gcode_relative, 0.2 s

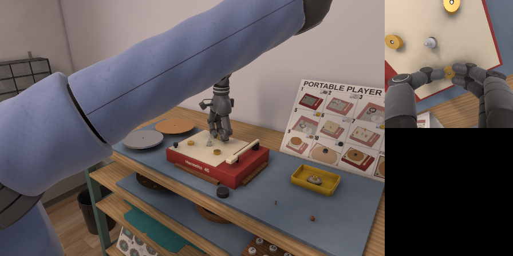R 803 -124 70, -1 1 -100, 53 85 0, 13, tips 0 -19 158, 15 15 161, -15 17 161. Base. Camera 29 -657 506, 69 61 -39, 65 -76 -3

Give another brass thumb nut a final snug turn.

G91 G1 X0.0 Y0.0 Z0.0 A0.0 B0.0 C0.0 S12.4
M100 (thumb) 0.0 -17.1 9.6
M100 (index) 0.0 15.7 9.2
M100 (middle) 0.0 17.4 9.6
